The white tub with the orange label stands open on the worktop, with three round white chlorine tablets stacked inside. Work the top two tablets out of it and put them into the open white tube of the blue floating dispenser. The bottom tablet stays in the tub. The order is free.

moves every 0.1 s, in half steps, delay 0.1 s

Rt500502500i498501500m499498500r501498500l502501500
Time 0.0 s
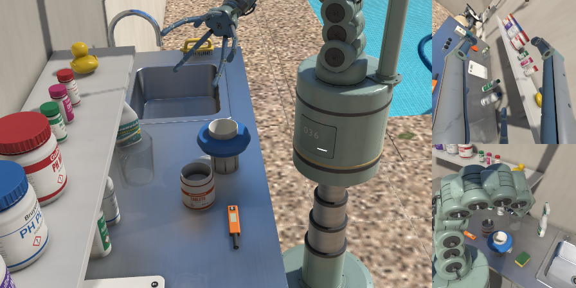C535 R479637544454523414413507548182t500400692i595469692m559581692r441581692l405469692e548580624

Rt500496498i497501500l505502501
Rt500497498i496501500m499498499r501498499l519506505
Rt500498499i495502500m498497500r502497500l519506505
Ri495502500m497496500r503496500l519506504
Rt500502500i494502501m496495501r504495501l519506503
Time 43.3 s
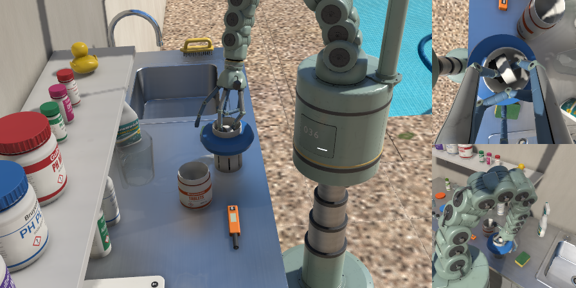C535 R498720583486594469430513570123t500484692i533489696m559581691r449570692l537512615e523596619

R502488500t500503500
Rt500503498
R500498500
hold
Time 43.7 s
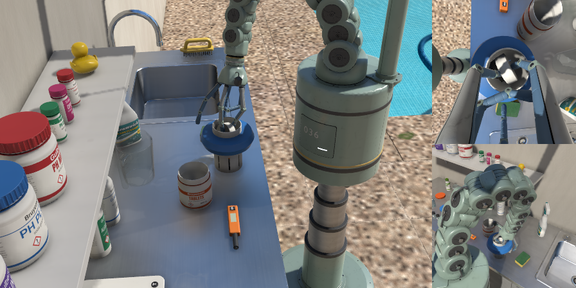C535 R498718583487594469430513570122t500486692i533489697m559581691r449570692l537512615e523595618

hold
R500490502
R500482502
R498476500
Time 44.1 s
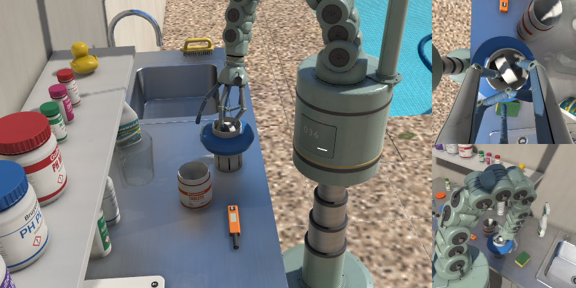C535 R498718583487594469430513570122t500486691i533489696m559581691r449570692l537512615e524594618

R499472498
R500464498
R500456498
R500448500498500500500
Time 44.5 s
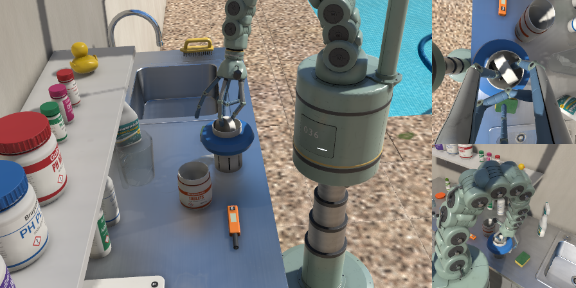C535 R498712582487594469430513570121t500486691i533489697m559581691r449570692l537512615e526589616

R498442501
R497440497
R488442489500498500500
R479456470503490497500
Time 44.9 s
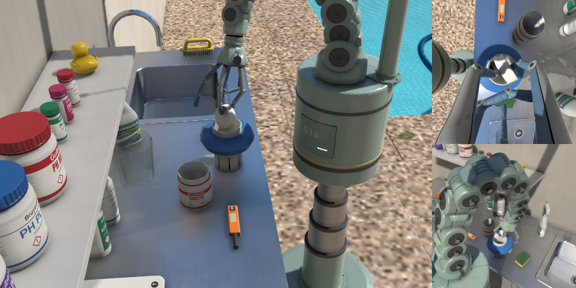C535 R498700582486594469430513570121t500486691i533489697m559581691r449570692l537512615e532579612

R466470456508480494500
R458484440510474492500
R449494431510472492500
R451504426511470490500
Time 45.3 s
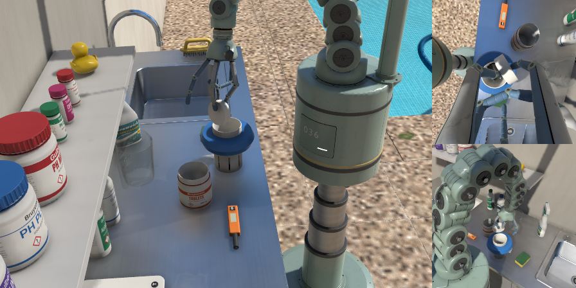C535 R491693572496596474421513560121t500486691i533489697m559581691r449570692l537512615e522574593

R445508424510470492500
R447516425510470494500
R450522427510472494500
R452530430510472492500
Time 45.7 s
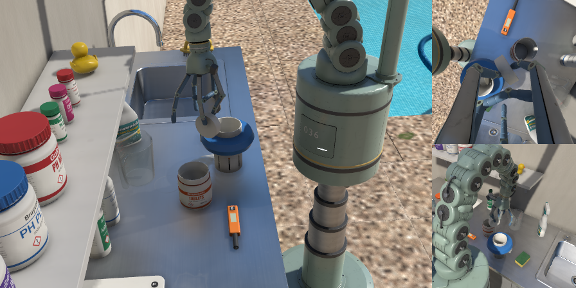C535 R481695558506598481411514544121t500487691i533489697m559581691r449570692l537512615e511578578

R452534430510472494500
R452538430508474494500
R456536437507476496500
R473524462505484497500
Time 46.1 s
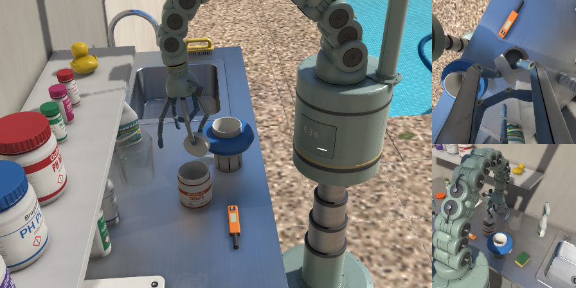C535 R471703542516598493405517525121t500487691i533489697m559581691r449570692l537512615e495592556

R491506487
hold
R500498502
hold
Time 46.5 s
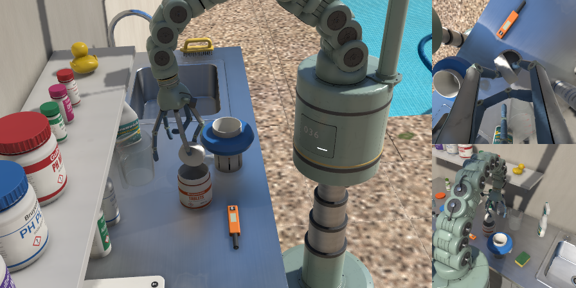C535 R469705539517598495404518520121t500487691i533489697m559581691r449570692l537512615e494594554

hold
hold
hold
hold
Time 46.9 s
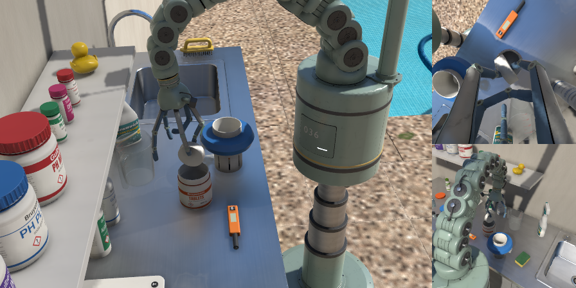C535 R469705539517598495404517520121t500487691i533489697m559581691r449570692l537512615e494594554

R502516500500500502500
R502532499
R505544497501500502500
R503550497
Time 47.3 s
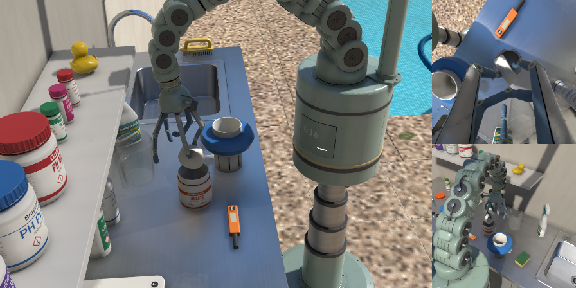C535 R469708539516599495404517520121t500487691i533489697m559581691r449570692l537512615e494596554

R500552498
R502550499499500504500
R502546500501500504500
R502542500
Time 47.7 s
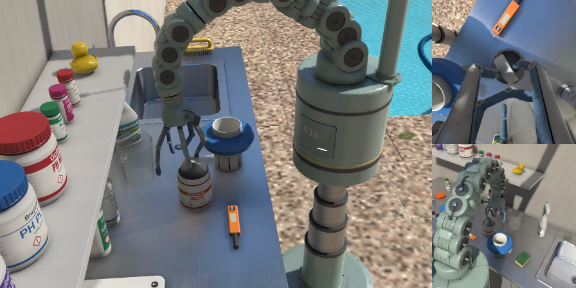C535 R469719538515599495403515520121t500487691i533489697m559581691r449570692l537512615e492603552

R501540502
R499536504
R499530504
R499528504
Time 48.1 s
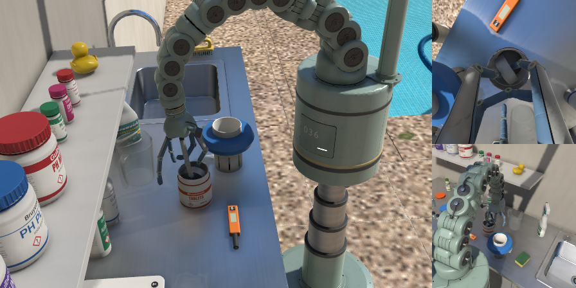C535 R469728539514599496403514520121t500487691i533489697m559581691r449570692l537512615e490609551

R501526502
R501522502
R500518502
R498516501
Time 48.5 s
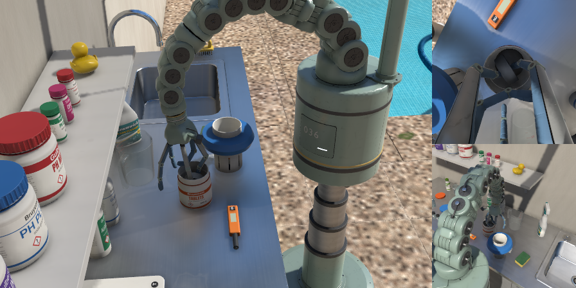C535 R469734539514599496403514520121t500487691i533489697m559581691r449570692l537512615e488614551

R498514501
R500510500
R500504500
Rt500497501l500500501
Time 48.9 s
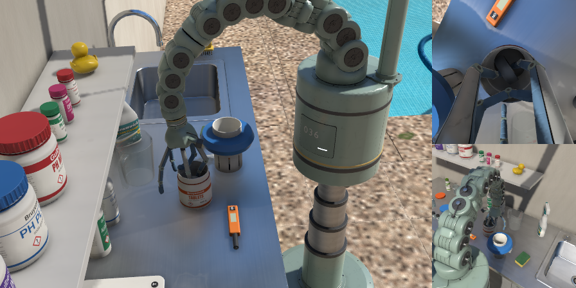C535 R469737539514599496403514520121t500487691i533489696m559581691r449570692l537512615e488617551

R498502500t500495501l500500502
Rt500494501l500500503
Rt500496501l500500504
Rt500499500i509497500l499500503
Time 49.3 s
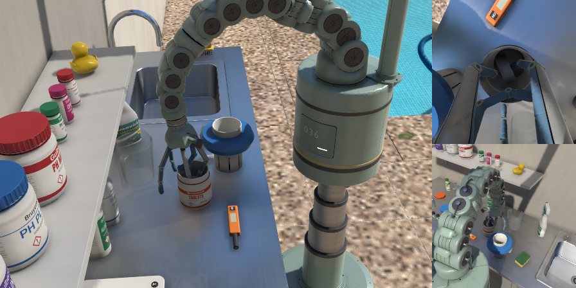C535 R469737539514599496403514520125t500481692i532489696m559581691r449570692l538512616e488617551

Rt500503500i513496500
Rt500506499l498499501
Rt500507499i513496499l497499501
Rt500506498l496499502
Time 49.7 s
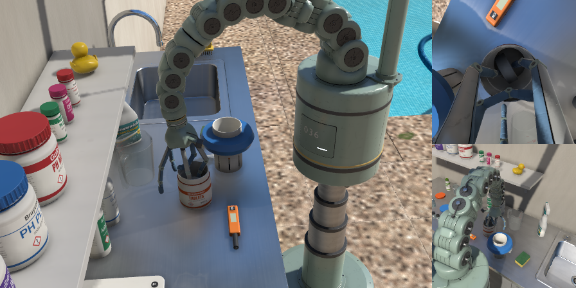C535 R469737539513599496403514520122t500486692i539487696m559581691r449570692l538512615e488616551

Rt500500499i507498500l496499505
hold
hold
hold
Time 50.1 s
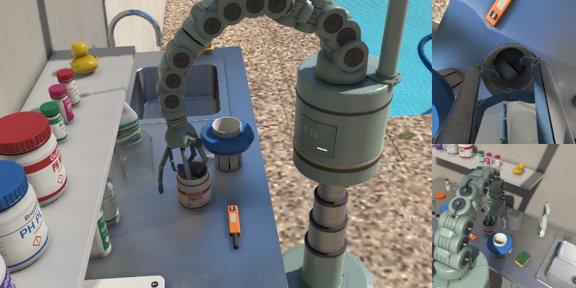C535 R469737539513599496403514520121t500488690i541487696m559581691r449570692l537512613e488616551

hold
R500496500498500500500
R500488502496500499500
R500476502494500500500t500496502i494502500l502501501
R500466502494500500500t500495502i488504500
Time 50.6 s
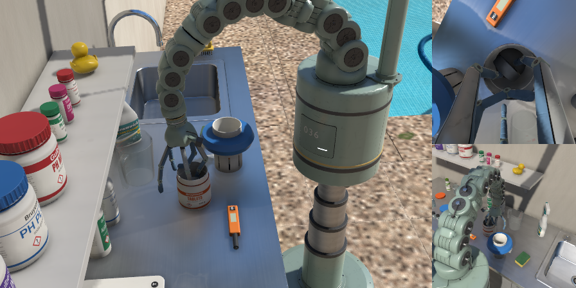C535 R469736539514599495403514520121t500487690i545486696m559581691r449570692l534511618e488615552

R500458502494500499500t500498501i491503500
R500452502496500499500i499500499l500500499
R498446500496500501500i504499497
R499446498496500501500i506498497
